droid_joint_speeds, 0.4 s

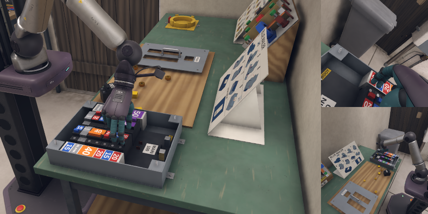R joints 18 38 -1 85 -45 53 100, 559 -275 101, 1 -1 -100, -2 -100 1, 59, tips 15 10 124, 23 83 125, 6 84 125, -10 40 66, -21 39 60. Torso joints 670. Base. Camera 844 -919 672, -21 80 -56, 96 26 1

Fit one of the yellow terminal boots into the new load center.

[-0.22, -0.27, 0.02, 0.26, 0.00, 0.10, 0.12, 0.39, 0.000, 0.000, 0.000, 0.000, 0.000, 0.000, 0.000, 0.000, 0.000, 0.000, 0.000, 0.000, 0.000, 0.000, 0.000, 0.000, 0.000, 0.000, 0.000]
